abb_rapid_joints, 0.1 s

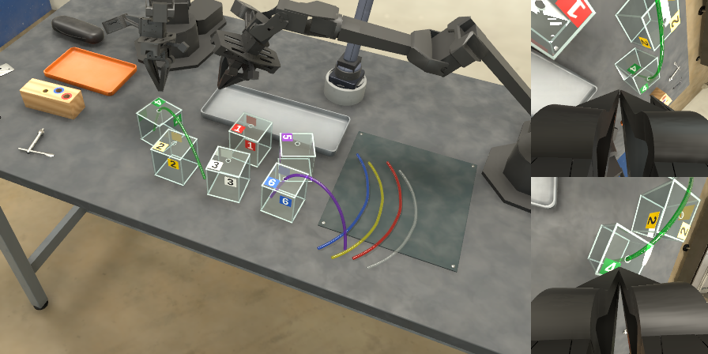R joints 35 -17 132 -8 42 107, 335 -300 121, 38 15 -91, 84 36 41, 0. L joints 71 50 32 -4 63 -60, 291 -171 153, 25 -53 -81, 67 -51 53, 1. Camera 1035 320 826, -61 -31 -73, -49 87 3
T_ROB_R: MoveAbsJ [35.2,-16.9,131.5,-8.3,42.2,106.8], vmax, fine, tool0;
T_ROB_R: g_MoveTo 0.0;
T_ROB_L: MoveAbsJ [71.3,49.6,32.5,-4.3,62.7,-59.8], vmax, fine, tool0;
T_ROB_L: g_MoveTo 0.8;

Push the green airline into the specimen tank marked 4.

T_ROB_R: MoveAbsJ [35.2,-16.5,132.0,-9.0,41.3,107.0], vmax, fine, tool0;
T_ROB_L: MoveAbsJ [71.2,49.6,31.5,-3.9,64.1,-60.1], vmax, fine, tool0;
T_ROB_L: g_MoveTo 0.2;
